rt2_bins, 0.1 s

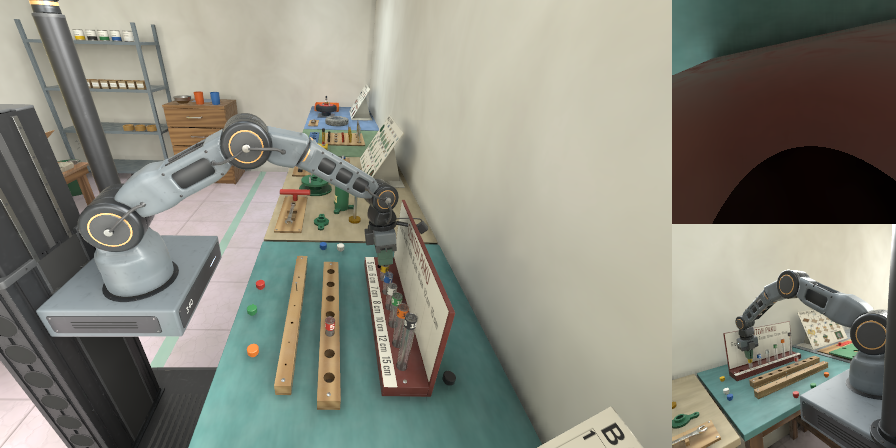R 658 106 876, 15 -7 -99, -2 -100 7, 5. Base. Camera 496 -596 1388, 3 87 -50, 100 -2 2

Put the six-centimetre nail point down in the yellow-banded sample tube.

0 128 128 128 128 128 128 201 128 128 128
